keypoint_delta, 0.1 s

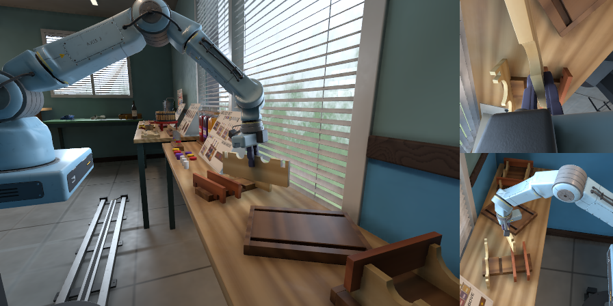R 75 172 674, 9 99 -7, -62 0 -78, 11. Camera 1025, 0 21 98, 100 0 0

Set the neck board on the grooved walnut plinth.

R516497449495500493512500509
